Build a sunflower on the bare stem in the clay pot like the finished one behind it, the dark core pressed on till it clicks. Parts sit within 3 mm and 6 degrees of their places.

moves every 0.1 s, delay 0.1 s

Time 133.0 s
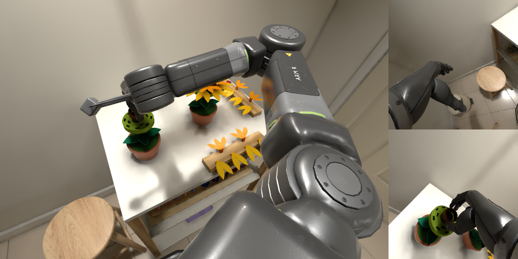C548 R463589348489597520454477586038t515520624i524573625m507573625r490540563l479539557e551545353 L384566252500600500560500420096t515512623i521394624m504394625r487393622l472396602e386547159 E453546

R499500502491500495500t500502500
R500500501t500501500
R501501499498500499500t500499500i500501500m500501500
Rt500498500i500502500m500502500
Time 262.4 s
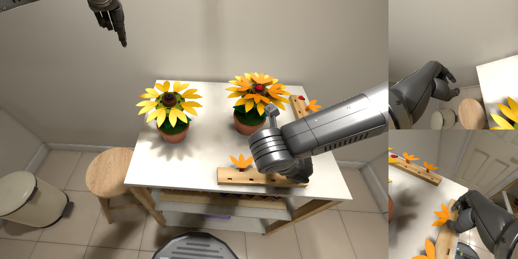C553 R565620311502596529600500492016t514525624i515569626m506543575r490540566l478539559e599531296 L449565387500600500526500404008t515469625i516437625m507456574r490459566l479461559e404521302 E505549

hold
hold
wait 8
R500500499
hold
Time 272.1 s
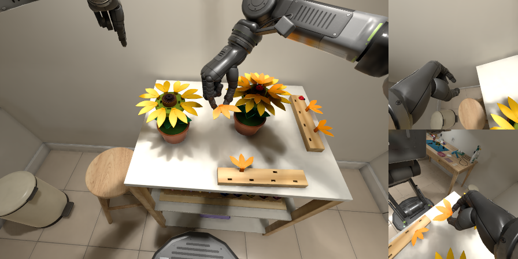C553 R517581333507594468404498472002t515534624i516558625m506543572r490541564l479540558e588537303 L449565387500600500526500404008t515469625i516437626m507456574r490459566l479461559e404521302 E505549

R485496507501520500500
R486497507501521500500
R486497506501521501500
R486498506501520501500
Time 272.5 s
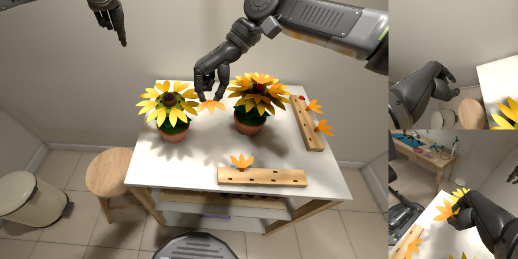C553 R510580336498595467400498501002t515534624i516558625m506543572r490541564l479540558e591535301 L449565387500600500526500404008t515469625i516437625m507456574r490459566l479461559e404521302 E505549

R485498506500520500500e502490497
R485498507500520500500e500486496
R485498506501520500500
R486500505501520500500
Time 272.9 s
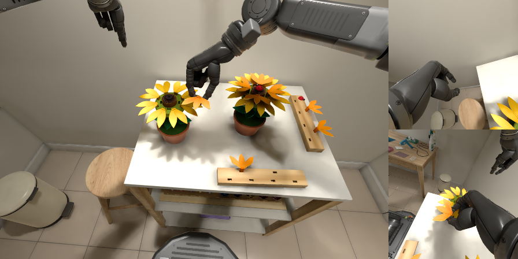C553 R504580339489595470404498529002t515534624i516558625m506543572r490541564l479540558e592531300 L449565387500600500526500404008t515469625i516437626m507456574r490459566l479461559e404521302 E505549

R485497506501520501500
R485499506501520501500
R485500506501520500500e486474497
R485500505500521500500
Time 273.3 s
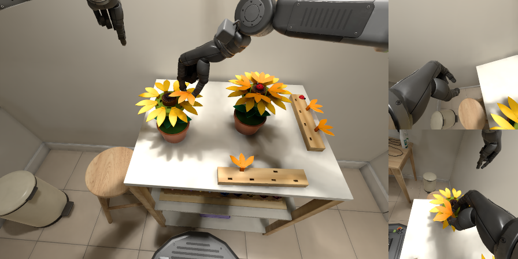C553 R497579342481595475416497554002t515534624i516558625m506543572r490541564l479540558e591524298 L449565386500600500526500404008t515469625i516437626m507456574r490459566l479461559e404521301 E505549

R485500505500521500500
R485501505501521500500
R485501506501520499500
R485501506500520500500e459466490
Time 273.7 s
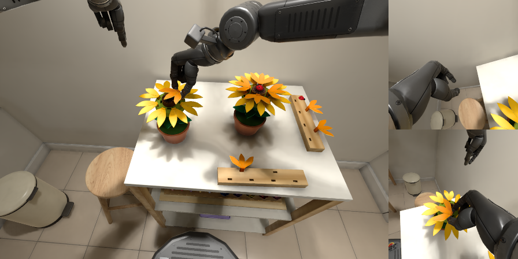C553 R490580346475595482435497576002t515534624i516558625m506543572r490541564l479540558e582512296 L449566387500600500526500404008t515469625i516437625m507456574r490459566l479461559e404521302 E505549

R485502506500521500500e456470489
R485502505501521500500e452473487
R485503505501521500500e448476485
R486505505500521500500e447482485
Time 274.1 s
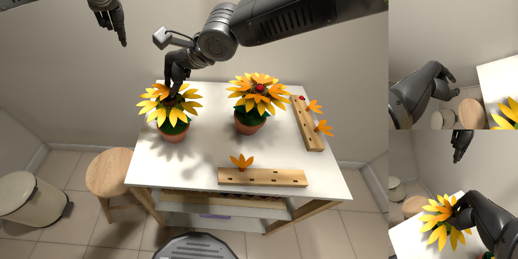C553 R484581349471595490459497591002t515534624i516558625m506543572r490541564l479540558e565499291 L449565387500600500526500404008t515469625i516437626m507456574r490459566l479461559e404521302 E505549

R487506505500521500500e449489486
R488507504500520500500e457496490
R491508503500517500500e469502495
R494507502500514500500e481505501
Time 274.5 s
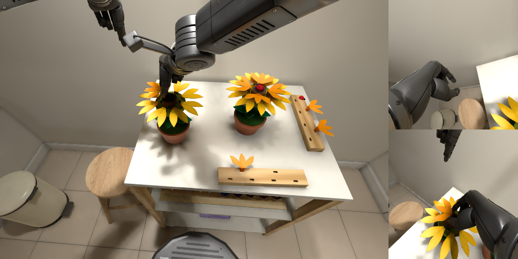C553 R478584351470595498486497599002t515534624i516558625m506543572r490541564l479540558e545493286 L449565387500600500526500404008t515469625i516437626m507456574r490459566l479461559e404521302 E505549

R497506501501511500500e490506503
R499505500501508500500t500501500i500498499e495505504
Re497504503
hold
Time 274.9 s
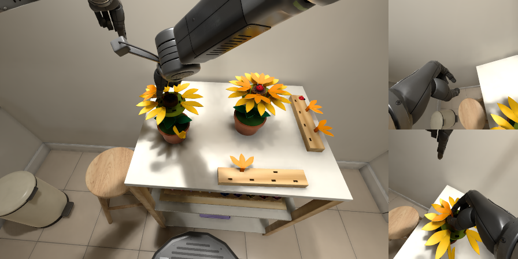C553 R476587353470595504502497600002t515534624i516558625m506543572r490541564l479540558e540495287 L449565387500600500526500404008t515469625i516437626m507456574r490459566l479461559e404521302 E505549

Ri500499500
hold
hold
hold
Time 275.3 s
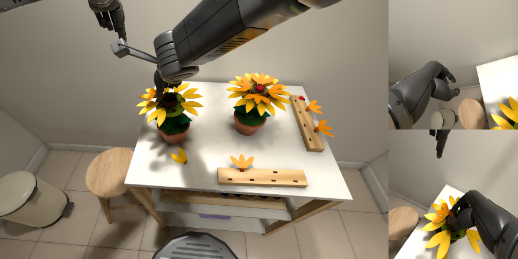C553 R476588353470595504503497600002t515534624i516558625m506543572r490541564l479540558e540496287 L449566387500600500526500404008t515469625i516437626m507456574r490459566l479461559e404521302 E505549

hold
hold
hold
hold
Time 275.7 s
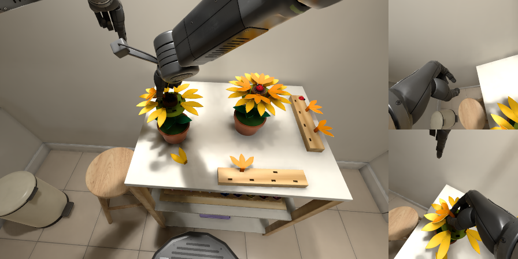C553 R476588353470595504503497600002t515534624i516558625m506543572r490541564l479540558e540496287 L449566387500600500526500404008t515469625i516437626m507456574r490459566l479461559e404521302 E505549

hold
hold
hold
hold
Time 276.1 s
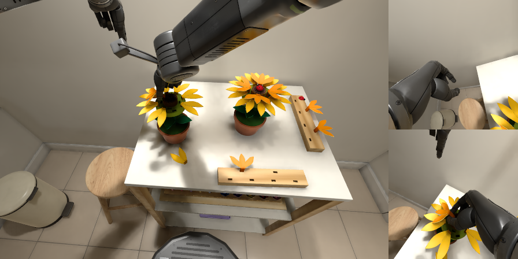C553 R476588353470595504503497600002t515534624i516558625m506543572r490541564l479540558e540496287 L449566387500600500526500404008t515469625i516437626m507456574r490459566l479461559e404521302 E505549

hold
hold
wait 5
R501498498
R501496498e507503504
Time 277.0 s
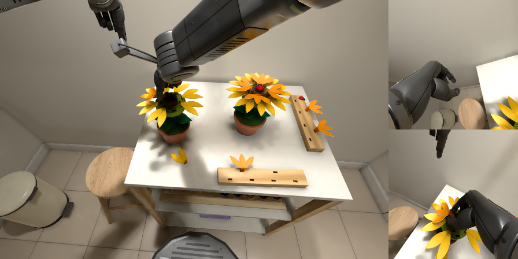C553 R476588353470595504503497600002t515534624i516558625m506543572r490541564l479540558e540496287 L449566387500600500526500404008t515469625i516437626m507456574r490459566l479461559e404521302 E505549

R501494498e511504506
R501492499e512503506
R501489499e511501504
R501486499t499502500e512501503
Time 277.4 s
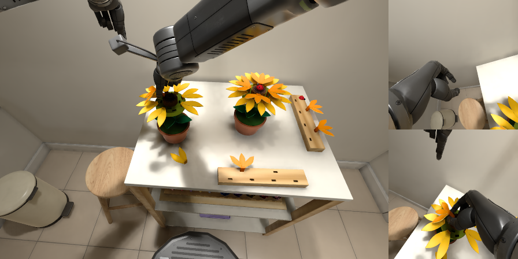C553 R476586352470595504503497600002t515534624i516558625m506543572r490541564l479540558e543496288 L449565387500600500526500404008t515469625i516437626m507456574r490459566l479461559e404521302 E505549

R500484498e514502504
R501483499e516504506
R501483499e515503505
R501486499t501502499e512503504
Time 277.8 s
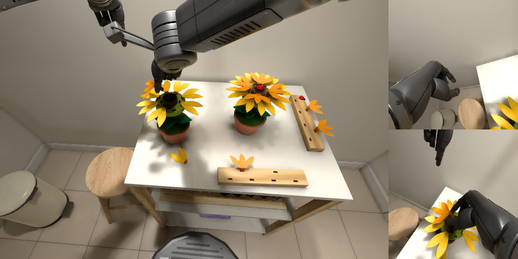C553 R476580352470595504503497600002t514534625i516558625m506543572r490541564l479540558e549496289 L449565387500600500526500404008t515469625i516437626m507456574r490459566l479461559e404521302 E505549

R501488499e509503503
R501491499e507504504
R501495499t500501500
hold
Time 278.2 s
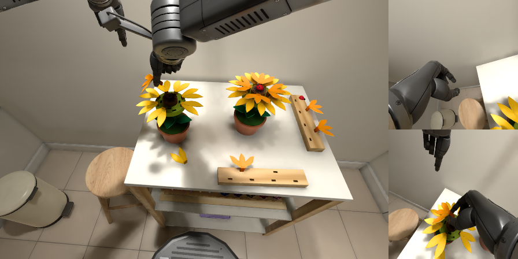C553 R476575353470595504503497600001t515534624i516558625m506543572r490541564l479540558e553497291 L449565387500600500526500404008t515469625i516437625m507456574r490459566l479461559e404521302 E505549

hold
hold
hold
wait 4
Re506507506
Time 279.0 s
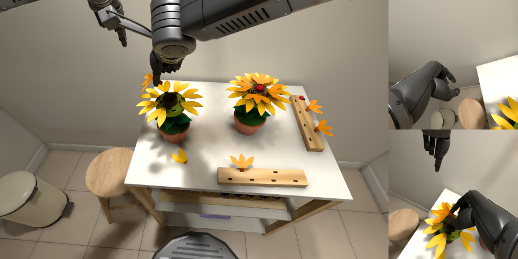C553 R476575353470595504503497600002t515534625i516558625m506543572r490541564l479540558e554498291 L449565387500600500526500404008t515469625i516437626m507456574r490459566l479461559e404521302 E505549

R501499498e516519515
Re522530522
Re522536523
Re519539522
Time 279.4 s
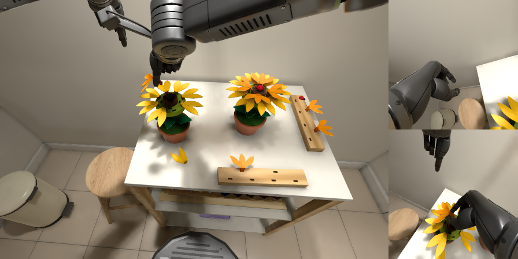C553 R476575352470595504503497600002t515534625i516558625m506543572r490541564l479540558e559504296 L449565387500600500526500404008t515469625i516437626m507456574r490459566l479461559e404521302 E505549

Re516541520
R500498499e511542518
Re508544516
Re506545514
